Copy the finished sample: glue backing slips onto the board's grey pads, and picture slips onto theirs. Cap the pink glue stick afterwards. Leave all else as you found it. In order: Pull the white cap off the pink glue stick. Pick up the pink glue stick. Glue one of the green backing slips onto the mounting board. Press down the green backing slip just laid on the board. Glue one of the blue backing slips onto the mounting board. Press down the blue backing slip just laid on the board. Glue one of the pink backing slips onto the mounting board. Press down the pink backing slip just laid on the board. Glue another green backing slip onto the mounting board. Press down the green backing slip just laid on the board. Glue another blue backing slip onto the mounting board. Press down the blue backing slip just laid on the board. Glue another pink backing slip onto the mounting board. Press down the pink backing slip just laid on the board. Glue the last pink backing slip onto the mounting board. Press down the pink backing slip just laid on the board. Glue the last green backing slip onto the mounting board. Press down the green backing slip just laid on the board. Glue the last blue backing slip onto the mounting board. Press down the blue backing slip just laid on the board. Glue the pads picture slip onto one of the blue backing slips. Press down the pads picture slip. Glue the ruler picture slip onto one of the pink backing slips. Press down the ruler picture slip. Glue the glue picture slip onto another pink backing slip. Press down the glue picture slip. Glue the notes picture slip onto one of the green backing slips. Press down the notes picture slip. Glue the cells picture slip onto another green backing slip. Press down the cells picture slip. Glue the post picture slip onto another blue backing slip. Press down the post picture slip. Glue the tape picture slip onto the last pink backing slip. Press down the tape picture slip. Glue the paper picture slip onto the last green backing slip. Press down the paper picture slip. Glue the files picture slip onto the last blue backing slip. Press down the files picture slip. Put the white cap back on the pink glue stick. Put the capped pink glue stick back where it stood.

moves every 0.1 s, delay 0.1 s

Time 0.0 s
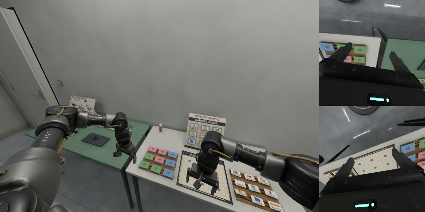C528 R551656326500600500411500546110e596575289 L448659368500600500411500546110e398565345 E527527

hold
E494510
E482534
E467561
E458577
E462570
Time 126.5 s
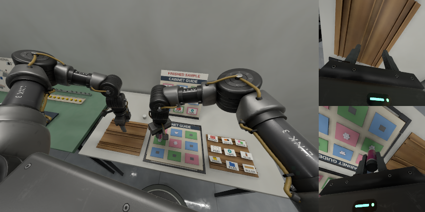C547 R501642325500600501412500452025e555551311 L449645342500600498503502600063e396547338 E516547

hold
hold
hold
hold
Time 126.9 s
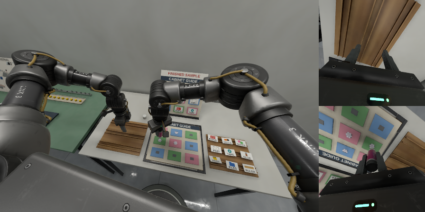C547 R501638325500600500412500452025e556547311 L449645342500600498503502600063e396547338 E516547

B500500497
B500500489
B500500476
R502500500 L502500500 B500500463
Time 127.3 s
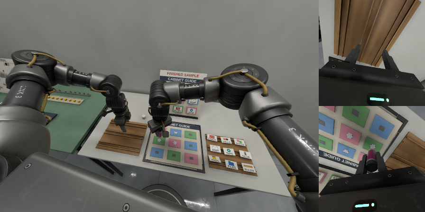C547 R501638325500600500412500452025e555547311 L449645342500600498503502600063e395547337 E516547

B500500451
B500500442
L502499500 B500500434
R501499499 B500500426
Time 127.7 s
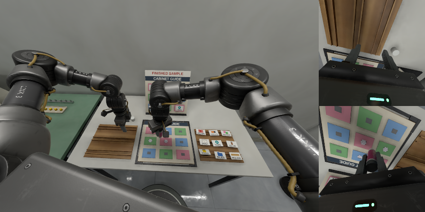C547 R501638325500600500412500452025e554547312 L449645342500600498503502600063e393547336 E516547

B500500421
B500500418
R501500500 B500500418
B500500420
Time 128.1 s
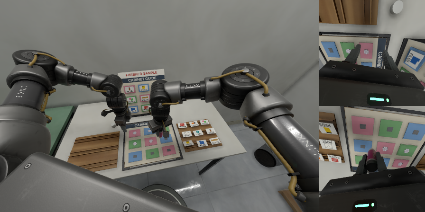C547 R501638325500600500412500452025e553547312 L449645342500600498503502600063e393547335 E516547

B500500422
B500500428
B500500436
B500500445
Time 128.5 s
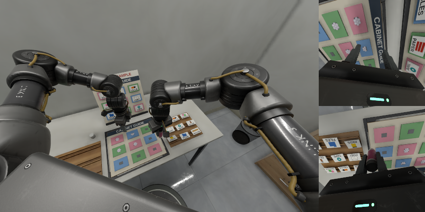C547 R501638325500600500412500452025e554547312 L449645342500600498503502600063e393547336 E516547

B500500455
B500500468
R498500499 L498500499 B500500481
hold
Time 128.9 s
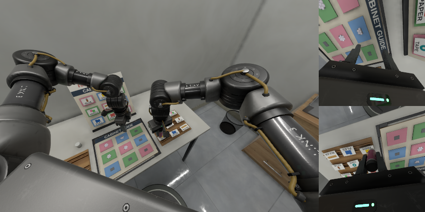C547 R501638325500600500412500452025e555547311 L449645342500600498503502600063e395547338 E516547

hold
R499499500
hold
hold
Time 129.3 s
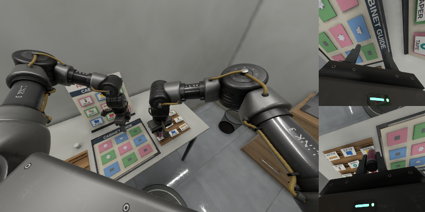C547 R501638325500600500412500452025e556547311 L449645342500600498503502600063e396547338 E516547

hold
hold
R510500496 L510500498500497500486
R523500493 L522501495500493500500
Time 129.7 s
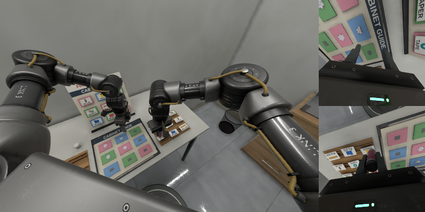C547 R501638325500600500412500452025e556547311 L449645342500600498503502600063e396547338 E516547

R539500489e537490500 L538502492500489500500
R550499486e545485498 L548502490501486500500
R556499483e552486496 L554502489501485500500
R556499482e554492493 L555502489501484500500
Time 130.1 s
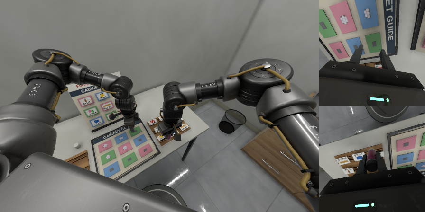C547 R515638320500600501412500452025e567544311 L463646339500600498488502599049e407548343 E516547

R556500482e554495491 L555504488501483500500
R556500483e555495487 L555504488501483500500
R557498484 L555502489501483500500
R557500483 L555504488500484500500
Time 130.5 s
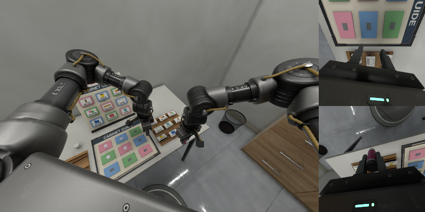C547 R537638314500600501412500452025e588542307 L483647335500600500467500594049e429550348 E516547

R557499483 L551506490500485500500
R556500482 L543511491500488500500e546510498
R557499482 L528517494501492500500
R556499483 L515518497501496499500
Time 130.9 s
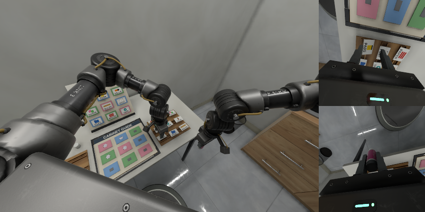C547 R558638307500600501412500452025e608541299 L501650331499600499451500587049e448554348 E516547

R556499483e549497463 L504513499
R556499483e548496459
R556499483e545497456 L500500500500500500500
R556500483e543500453
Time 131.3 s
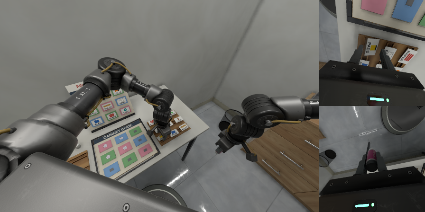C547 R579638301500600501412500452025e628541285 L504655330500600500449500586049e453558347 E516547

R555500483
R550500485 L500500500
R540500488
R529499491
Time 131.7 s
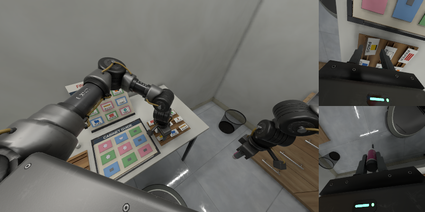C547 R598638295500600500412500452025e642541267 L504655330500600500449500586049e453558347 E516547

R515499496
hold
hold
hold
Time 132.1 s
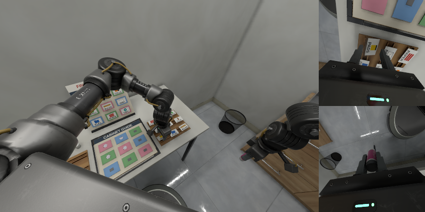C547 R604638293500600500412500452025e647542259 L504655330500600500449500586049e453558347 E516547

hold
L501507498500500500507
L502513496
L502513496
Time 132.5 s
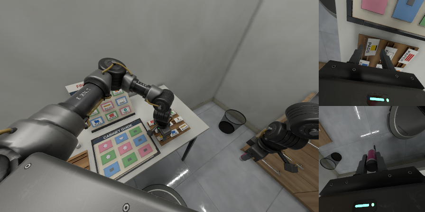C547 R604638293500600500412500452025e647542260 L504656330500600500449500586056e453558347 E516547

hold
hold
hold
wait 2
L500501500
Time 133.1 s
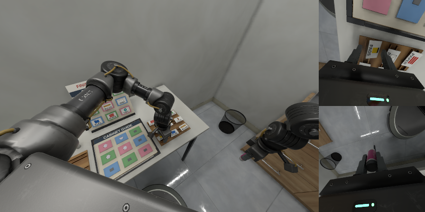C547 R604638293500600500412500452025e647542260 L504658329500600500449500586056e454561347 E516547

L500504501
L500506501499501500500
L500506500
L500505500
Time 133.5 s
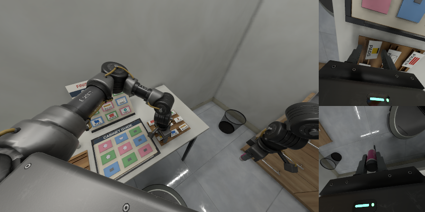C547 R604638293500600500412500452025e647542260 L505660330500600500449500586056e454562347 E516547

L501503498
L502501497
L503500495
L504500494
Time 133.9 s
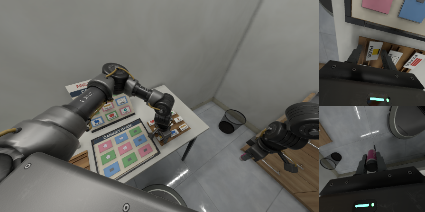C547 R604638293500600500412500452025e647542260 L505661329500600499449500586056e454563347 E516547

L504500494
L504500494
L503500495
hold
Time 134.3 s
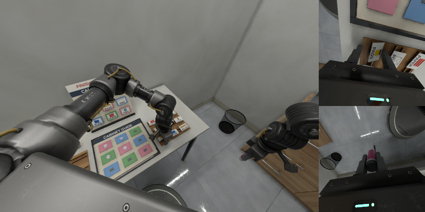C547 R604638293500600500412500452025e647542260 L506661327500600499449500586056e456563346 E516547

L500499498
L500497499
L500495500
L500494501
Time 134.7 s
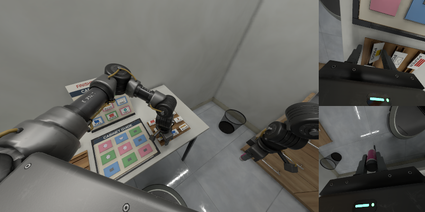C547 R604638293500600500412500452025e647542260 L507660326500600499449501586056e457563346 E516547

L499494501
L498496503
L497497504
hold
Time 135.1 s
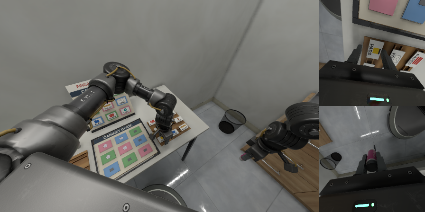C547 R604638293500600500412500452025e647542260 L506658327500600499449500586056e456562346 E516547

L499499502
hold
hold
hold
L498500501501500500500
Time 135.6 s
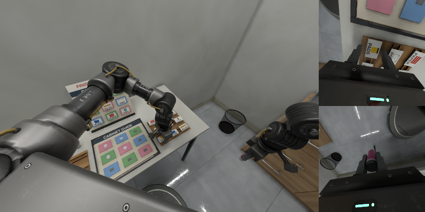C547 R604638293500600500412500452025e647542260 L506658328500600499449501586056e455561347 E516547

L497501502
hold
L499501501
hold
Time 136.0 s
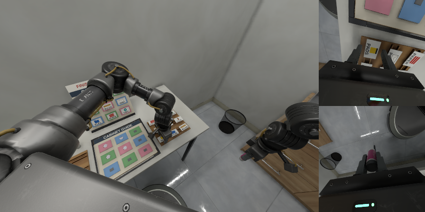C547 R604638293500600500412500452025e647542260 L505658328500600500449500586056e455562347 E516547

hold
L500500500500500499478
hold
hold
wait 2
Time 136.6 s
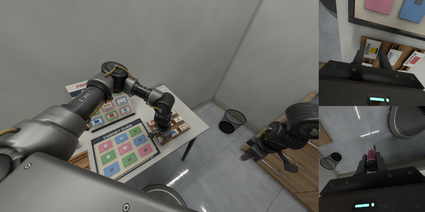C547 R604638293500600500412500452025e647542260 L505658328501600500449500586038e454562347 E516547

hold
L499494500500500500496
L497483500
L488478500
L473481500e475480504
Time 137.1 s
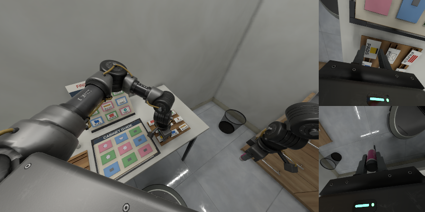C547 R604638293500600500412500452025e647542259 L505655328501600500449500586037e453560347 E516547

L457489500e462486504
L446495501
L441499501
L438500500500499501500
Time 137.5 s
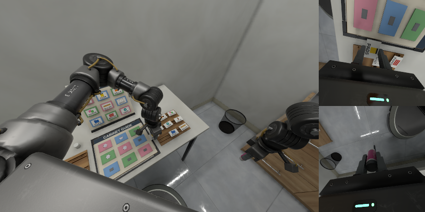C547 R604637293500600500412500452025e647541259 L489650329501600500449500586037e441554348 E516547

L439500500
L440500500
L439501500e435498484
L439501500e434498479
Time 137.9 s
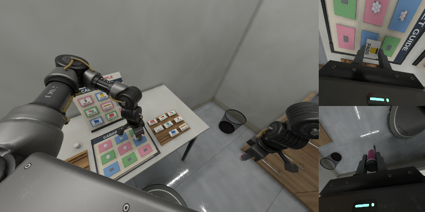C547 R604637293500600500412500452025e647541259 L466651329500600500449500586037e417554346 E516547

L441502500e436499475
L445505500e442502472
L458510500e455505477
L473515500e474510484
